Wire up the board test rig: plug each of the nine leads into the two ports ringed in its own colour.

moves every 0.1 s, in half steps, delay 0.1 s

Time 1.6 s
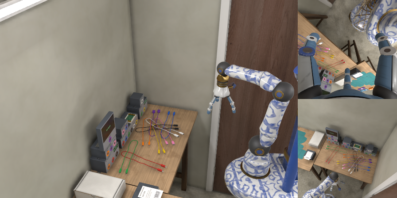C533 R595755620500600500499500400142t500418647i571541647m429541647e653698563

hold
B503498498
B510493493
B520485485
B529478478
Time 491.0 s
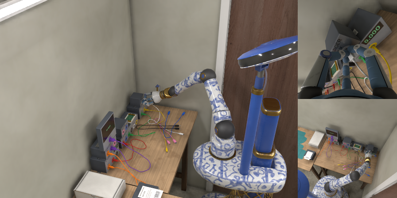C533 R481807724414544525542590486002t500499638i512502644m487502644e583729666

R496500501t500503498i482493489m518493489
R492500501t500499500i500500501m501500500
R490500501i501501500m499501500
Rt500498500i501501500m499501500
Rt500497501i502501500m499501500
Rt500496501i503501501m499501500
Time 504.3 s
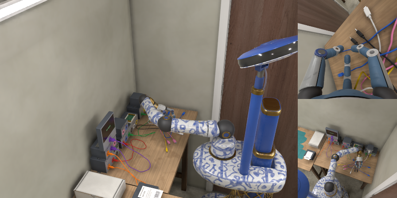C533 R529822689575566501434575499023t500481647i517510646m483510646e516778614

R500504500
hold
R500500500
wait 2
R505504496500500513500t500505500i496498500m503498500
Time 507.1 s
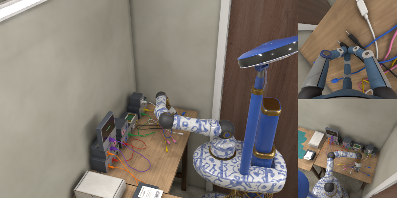C533 R535832686538593503408538494005t500489647i508505647m491505647e516764603

R523502505500492500500
R521502506500492500500
R521500506500494500500
R521500508500494500500t500501500
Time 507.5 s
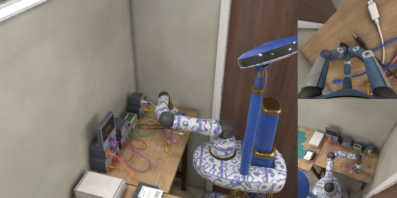C533 R540832687537593505408537488005t500489647i508505647m491505647e517762603

R523502507500492500500
R521502506500492500500
R521502506500492500500
R521502508500492500500i501499500
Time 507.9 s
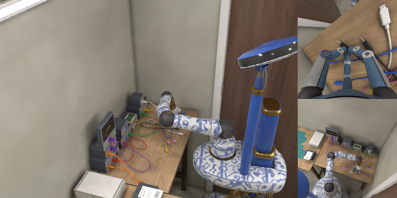C533 R544832689537593507409537483005t500490647i508506647m491505647e517761604

R521500506500494500500t500500499
R514498504500496500500
R505494503
R500486500
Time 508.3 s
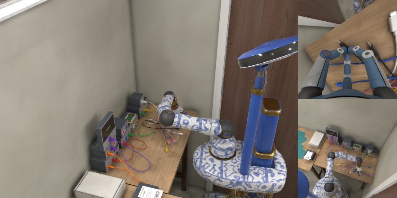C533 R548832690536593508409537479005t500490646i509505647m491505647e517760604

R498478501501500497500t500497501i502502500m498502500
R492478502503500489500t500491501i507505500m493504500
R487484504505500477500i507505500m492505499
R485488505507500470500
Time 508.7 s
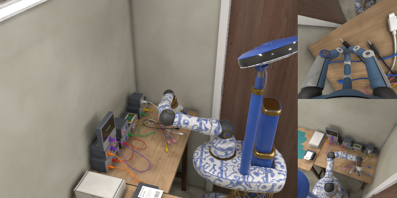C533 R547828690539592509411540479009t500487647i511506647m489506647e517760604

R485488505507500470500m497502500
R485488507508500472500
R485490507506500473500i501500500
R487490504505500471500
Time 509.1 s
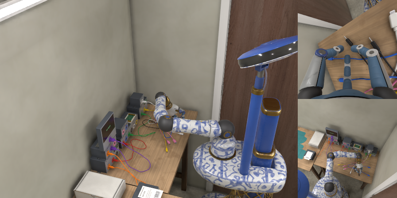C533 R545825691557581513421559482022t500481647i516510647m483510647e515769602

R487490504506500473500
R490492503506500479500
R495496504503500489500
R499498503501500496500
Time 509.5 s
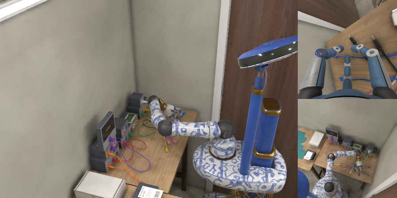C533 R542823692571569517433573485023t500481647i517510647m483510647e515777602

hold
hold
R515512495500508500500
R531526490500516500500
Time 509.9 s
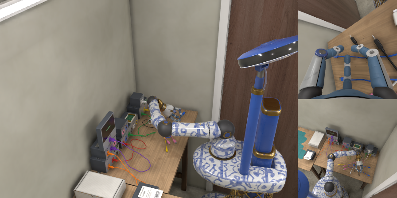C533 R542823693572567517435574485023t500481647i517510647m483510647e515778602

R537532490500520500500
R535530491500520500500
R525528494
R514524498500504500500
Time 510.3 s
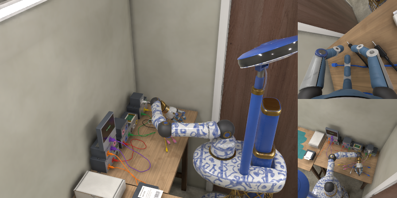C533 R549828690574567508433574493023t500481647i517510647m483510647e515781605

R504518501
R501512502
R500506500
Ri500501500
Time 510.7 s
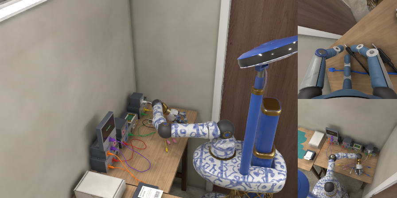C533 R550832690574567506433574495022t500481647i517509646m484509646e515783606

hold
Ri500502501
Rt500504500i498501501m502500501
R502506499t500506499i496499500m504499500
R502510499498500501500i495499500m505499500
R502510499t500506500i495499500m505499500
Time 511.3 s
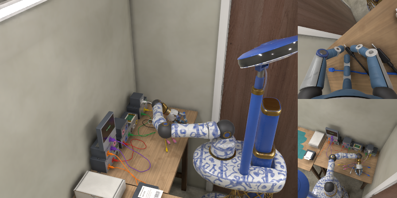C533 R550833690574567506433574495017t500484647i515507646m485507647e515783605

R500508500i496500501m504500501
R500508500t500504500i500503501m500503501
R502508499t500505500
R503508501t500503498i495501498m505502498
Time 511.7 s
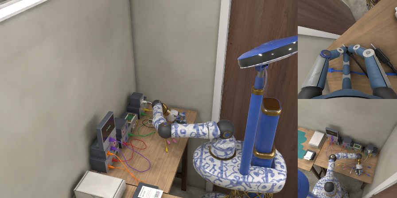C533 R550834690574567506433574494008t500489647i512503646m488503646e515783606

R503508501t500509495i487497494m513497494
hold
Rm513497495
Rt500509495i487497494m513497494
Rt500510494i486497493m514497493
R502500499t500511494i485496492m515496492
R500492500i484495492m516496492
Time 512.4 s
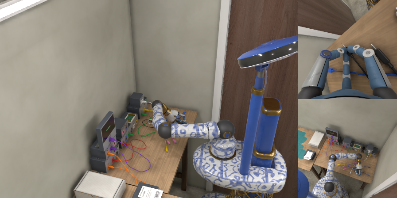C533 R550834690574567506433574494005t500491646i511502645m489502645e515784606

R498482501t500511495i483494491m517495491
R496474499t500509495i481493489m519493489
R493470498t500508495i480492487m520492487
R492470501t500509495i478491486m521491486
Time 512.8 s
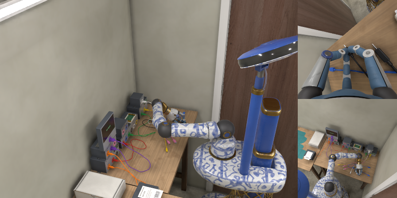C533 R550831690574567506433574494002t500495644i511503646m489503646e515782606

R494476500
R496482499t500508495m522491486
R497490499i478492486m522492486
R498494501
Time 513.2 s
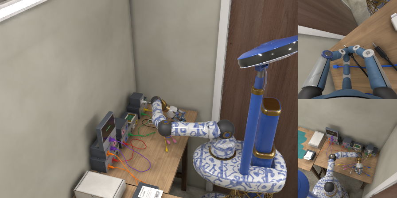C533 R549826690574567506433574494002t500496644i511503646m490503646e515779605

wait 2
Rt500507496i477492486
hold
R500498500
R498482501500494500500
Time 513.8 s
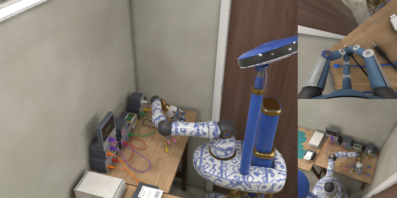C533 R548825690574567506433574494002t500496644i511503646m490503646e515779606

R492462502501486502500t500507497i477493486m523493486
R487442504501472504500
R478426505499458504500
R471414503499448504500
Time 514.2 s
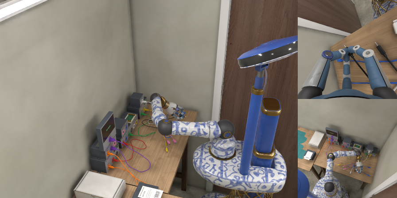C533 R546816691571569516433573485002t500496644i511503646m490503646e515774601

R463410501498440507500
R455414497497438509500
R447418492495438510500t500506497m524493485
R439426486495438510500
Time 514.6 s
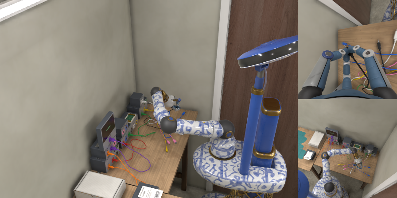C533 R538798692554573542441568456002t500496644i511504646m490503646e519759587

R433432481493438511500
R433440473490438509500i476494485
R433448469489438506500
R437458461493438504500
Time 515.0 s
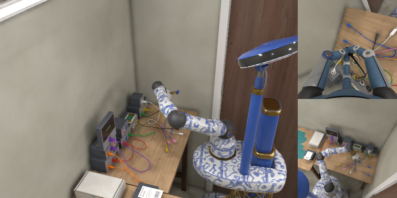C533 R523785688527579555463561430002t500496644i510504646m490503646e528742576

R444466455495438504500
R451476446496438501500
R455482443498436501500t500505497m524494485e570452461
R457488438501436502500e573456464
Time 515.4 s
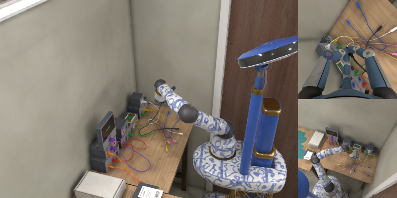C533 R511779678500581558497558419001t500496644i510504646m490503646e542728568

R461492437503438501500e581448476
R464498434503438501500t500504498
R466502431503438503500
R466506427503438503500
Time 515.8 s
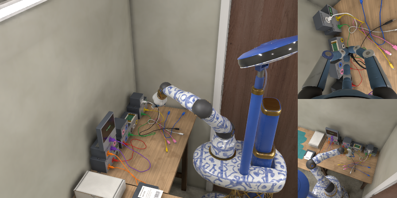C533 R502778665473580553533559427002t500496644i510504646m490504646e559718563

R468510424505438503500
R468514420505436503500t500504498
R466520414503436501500t500503498i475494484
R465532404503440501500m525494484e563458579
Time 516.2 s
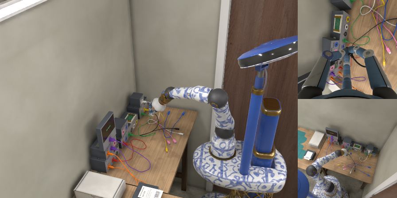C533 R494780648451578539560562450002t500496644i510504646m490503646e578706568

R465544398504444499500e544468580
R469556395505452496500e516480564
R472564398505462496500e490492541
R472574400505472496500e467502515
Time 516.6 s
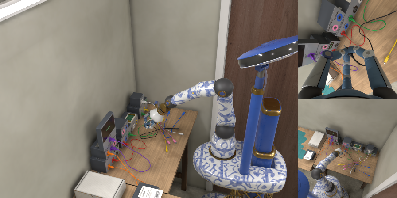C533 R486790627441578521575562478002t500495644i510504646m490503646e586700582

R473578408506480498500e449510499
R469572430503490501500t500503499e442514504
R468564451501496504500
R466558465502500506500m525495484
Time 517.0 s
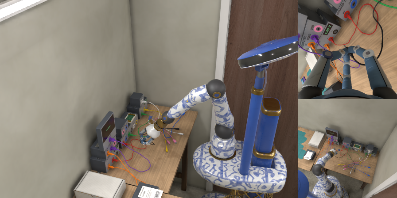C533 R479805609439577517577563490002t500495644i510504646m490503646e577702583

R455558477502504512500
R439562488498510520500
R428566498495514525500
R425562503495514525500t500511493i480490487m521490487
